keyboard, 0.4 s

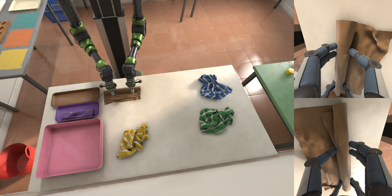R -296 1026 578, -2 98 19, -14 -20 97, 28, tips 0 -23 145, 12 22 146, -12 22 147. L -138 1028 599, -2 98 19, 14 20 -97, 29, tips 0 23 145, 12 -22 147, -12 -23 147. Base. Camera 1057, -1 90 44, 100 1 0

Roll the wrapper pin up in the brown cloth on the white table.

R> f4 s5 i15 j2 L> d1 f4 s6 i15 j2 x1
